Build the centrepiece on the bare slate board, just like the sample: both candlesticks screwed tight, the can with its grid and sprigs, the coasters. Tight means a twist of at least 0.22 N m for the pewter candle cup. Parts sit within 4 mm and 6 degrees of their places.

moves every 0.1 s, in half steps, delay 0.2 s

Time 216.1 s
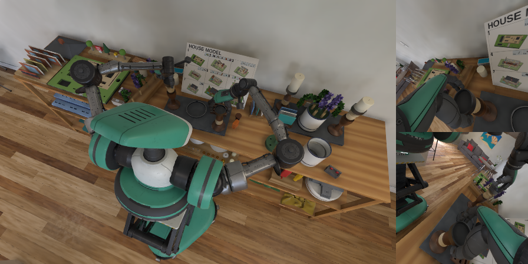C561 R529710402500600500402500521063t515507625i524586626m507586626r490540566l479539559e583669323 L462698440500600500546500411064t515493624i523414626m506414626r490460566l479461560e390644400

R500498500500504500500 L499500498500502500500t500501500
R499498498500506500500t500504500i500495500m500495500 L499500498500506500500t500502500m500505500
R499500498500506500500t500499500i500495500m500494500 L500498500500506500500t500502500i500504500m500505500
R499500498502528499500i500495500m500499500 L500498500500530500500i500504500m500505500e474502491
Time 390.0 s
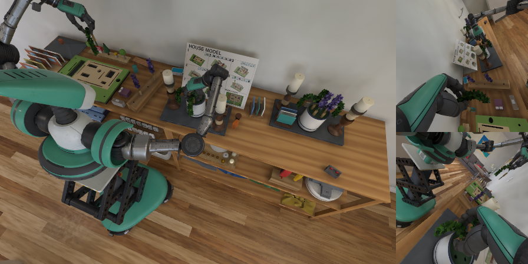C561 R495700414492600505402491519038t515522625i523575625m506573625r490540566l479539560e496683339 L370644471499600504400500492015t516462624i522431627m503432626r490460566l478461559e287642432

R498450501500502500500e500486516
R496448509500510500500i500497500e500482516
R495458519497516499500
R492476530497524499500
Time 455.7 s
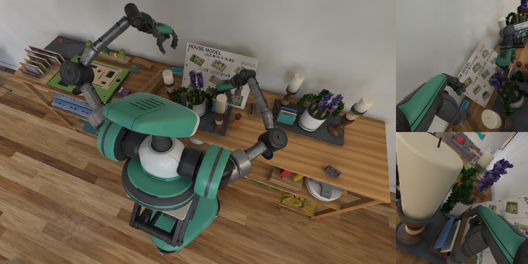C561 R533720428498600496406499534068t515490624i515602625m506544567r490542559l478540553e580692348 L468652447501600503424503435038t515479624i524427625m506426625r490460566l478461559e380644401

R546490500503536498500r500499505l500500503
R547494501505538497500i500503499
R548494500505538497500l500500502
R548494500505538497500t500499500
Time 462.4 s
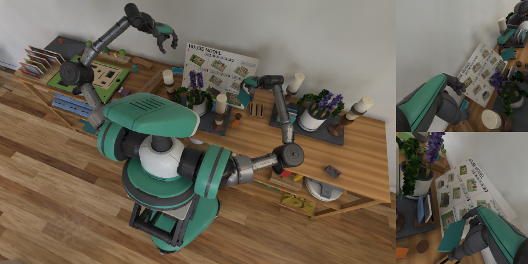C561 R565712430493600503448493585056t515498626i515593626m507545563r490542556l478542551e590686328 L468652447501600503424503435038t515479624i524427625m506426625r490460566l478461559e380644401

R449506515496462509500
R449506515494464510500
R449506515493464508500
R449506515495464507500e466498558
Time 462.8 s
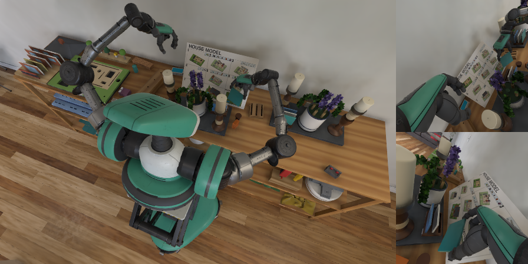C561 R554713433485599498427491568056t515498626i515593626m507545563r490542556l478542551e586689339 L469652447501600503424503435038t515479624i524427625m506426625r490460566l478461559e380644401

R449508515495464507500e462496558
R451510514493466508500e457496559
R459516512494470506500e459500553
R469522510495478503500
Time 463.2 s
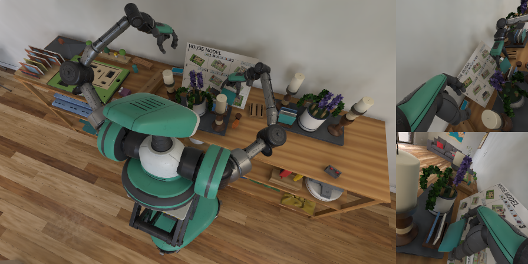C561 R543715436481597489413488547056t515498626i515593626m507545563r490542556l478542551e579689351 L468651447501600503424503435038t515479624i524427625m506426625r490460566l478461559e380644401

R481524506497486502500
R490520503
R497514499500498500500
hold
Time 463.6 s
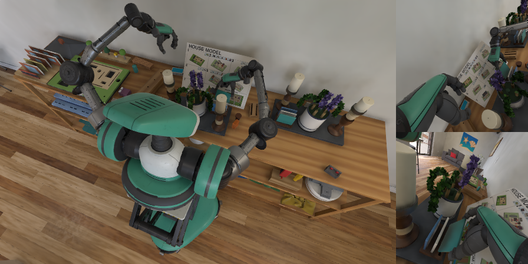C561 R537720438480596483407487535056t515498626i515593626m507545563r490542556l478542551e572690359 L468652447501600503424503435038t515479624i524427625m506426625r490460566l478461559e380644401

hold
hold
R499500503498500501500
R500504504497500502500
R501506506497502502500
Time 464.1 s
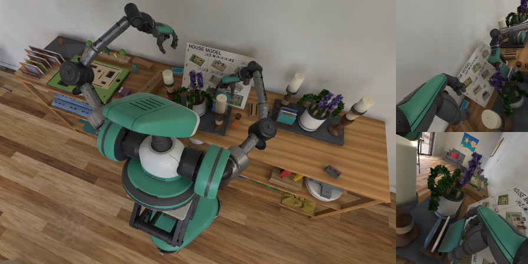C561 R537721438480597483407487534056t515498626i515593626m507545563r490542556l478542551e571691360 L468652447501600503424503435038t515479624i524427625m506426625r490460566l478461559e380644401

R502506508497502502500
R500506509
R500506509499500503500
R502506508
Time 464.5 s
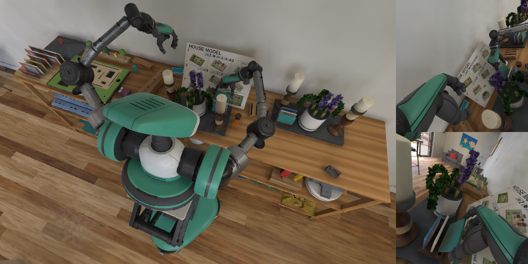C561 R537722439479596481407487535056t515498626i515593626m507545563r490542556l478542551e569691361 L468652447501600503424503435038t515479624i524427625m506426625r490460566l478461559e380644401

R501504502506500499500
R499502494513500495500
R498500488515500494500
R497498486516500496500
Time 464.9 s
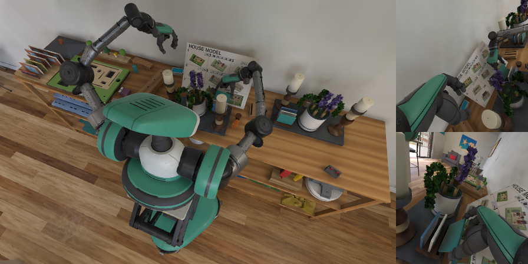C561 R537724441478596481407486535056t515498626i515593626m507545563r490542556l478542551e568691362 L468652447501600503424503435038t515479624i524427625m506426625r490460566l478461559e380644401

R497496486516500496500
R497496486516500496500
R497496486516500496500
R496500484516500496500
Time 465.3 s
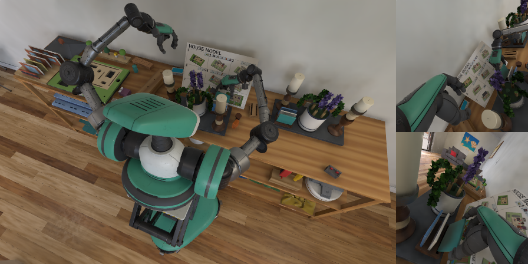C561 R537724438482598492407485533056t515498626i515593626m507545563r490542556l478542551e574694356 L468652447501600503424503435038t515479624i524427625m506426625r490460566l478461559e380644401

R496500484516500496500
R497500486514500497500
R498500485514500497500e520500470
R501500486512500498500
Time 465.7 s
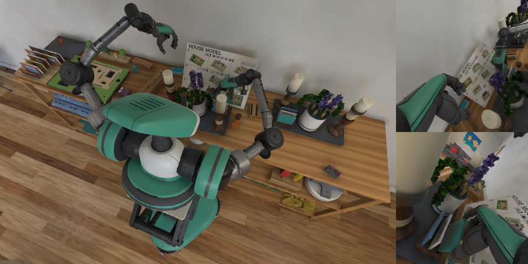C561 R536724436486599504406485532056t515498626i515593626m507545563r490542556l478542551e578695349 L468652447501600503424503435038t515479624i524427625m506426625r490460566l478461559e380644401

R501500486512500498500
R501504490508500498500
R501506493505500497500
R499506498502500495500
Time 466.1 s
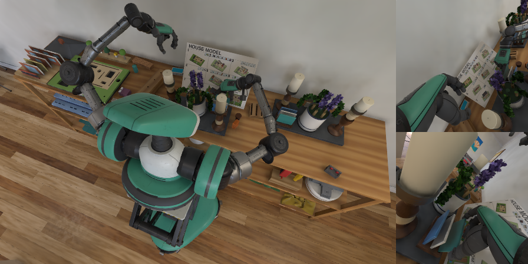C561 R536724434488598513406484530056t515498626i515593626m507545563r490542556l478542551e582696343 L468652447501600503424503435038t515479624i524427625m506426625r490460566l478461559e380644401

R496508500499500494500
R494508501498500492500
R492508502497500490500
R490506503496500489500
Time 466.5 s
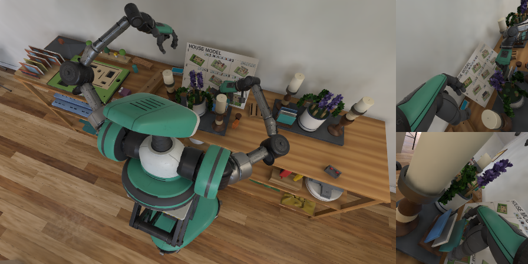C561 R536726433491598515406487530056t515498626i515594626m507545563r490542556l478542551e583696342 L468652447501600503424503435038t515479624i524427625m506426625r490460566l478461559e380644401

R489508501497500490500
R491506500497500490500
R494504501498500492500
hold
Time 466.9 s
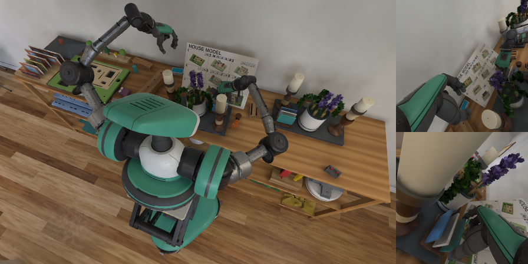C561 R534728433498599513405494530056t515498626i515593626m507545563r490542556l478542551e582695345 L468652447501600503424503435038t515479624i524427625m506426625r490460566l478461559e380644401

R497500499
hold
hold
Rt500513502i501485501
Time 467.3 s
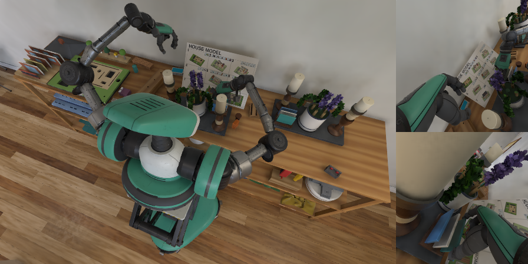C561 R534728434502599512405498530056t515498626i515593626m507545563r490542556l478542551e581695346 L468652447501600503424503435038t515479624i524427625m506426625r490460566l478461559e380644401

R500498500t500504501i500496501
Rt500499500i500501500
R500496500i500501500
Rt500499500i500501500
R500494500t500499500i500502500
R499486498t500497499i500507499m500499502r500499502l500499501
R499478498t500495499i500508498m500499506r500499504
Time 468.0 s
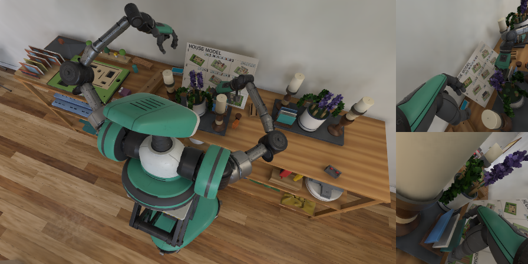C561 R534728434502599512405498530061t515495625i515596626m507545563r490542556l478542551e581695346 L468652447501600503424503435038t515479624i524427625m506426625r490460566l478461559e380644401

R506466494500504500500m500498507l501498505
R515456487500510500500t500496499m500499507r500499506l500500504
R531456473500518500500m500500506l500499503
R543464462497526499500r500499505l500500502e531478448
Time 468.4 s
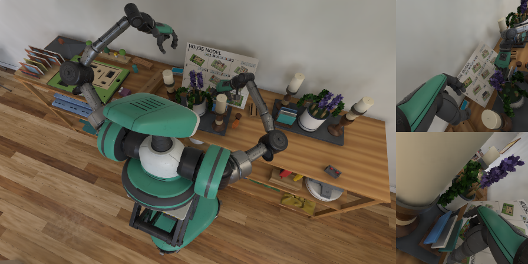C561 R534724433502599512405498531069t515490624i515604624m507544568r490541559l478540553e581693346 L468652447501600503424503435038t515479624i524427625m506426625r490460566l478461559e380644401

R554472453497532502500r500500502
R561476449497536502500r500500502l501500502
R565482448497538502500
R565482448497540502500l500500502
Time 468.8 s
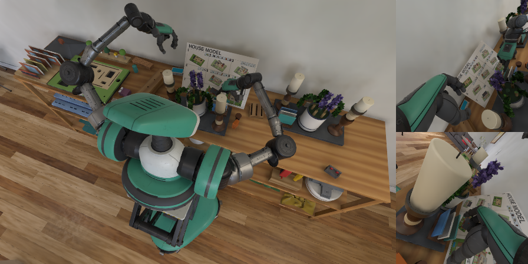C561 R542716426504599510412498547071t515488623i515605624m507544574r490540565l478540557e587689336 L468652447501600503424503435038t515479624i524427625m506426625r490460566l478461559e380644401

R564482446497540502500
R562482447497538502500
R558484451497534502500
R552486457498530501500l501499500
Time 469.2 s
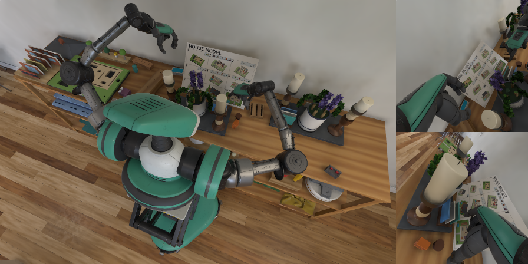C561 R556712415505600507429498570071t515488623i515605624m507544574r490540566l478540559e592687319 L468652447501600503424503435038t515479624i524427625m506426625r490460566l478461559e380644401

R537488468498522501500
R525492479498516501500
R511496491
hold
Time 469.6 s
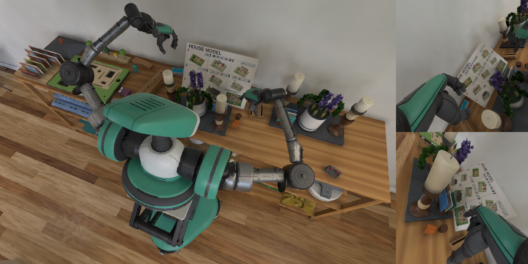C561 R566709406505600505446499584071t515488623i515605624m507544574r490540566l479539559e593683306 L468652446501600503424503435038t515479624i524427625m506426625r490460566l478461559e380644401

R500500500
hold
hold
hold
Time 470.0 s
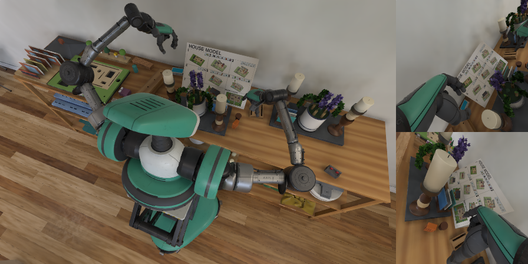C561 R568709405505600504448499586071t515488623i515605624m507544574r490540566l479539559e593683304 L468652447501600503424503435038t515479624i524427625m506426625r490460566l478461559e380644401

hold
hold
hold
hold
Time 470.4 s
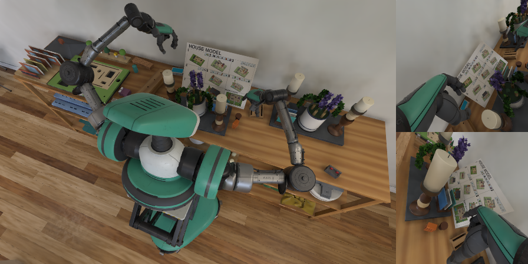C561 R568709405505600504448499586071t515488623i515605624m507544574r490540566l479539559e593683304 L468652447501600503424503435038t515479624i524427625m506426625r490460566l478461559e380644401

hold
hold
hold
hold
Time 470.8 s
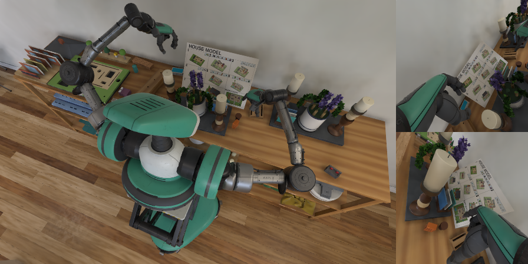C561 R568709405505600504448499586071t515488623i515605624m507544574r490540566l479539559e593683304 L468652447501600503424503435038t515479624i524427625m506426625r490460566l478461559e380644401

done
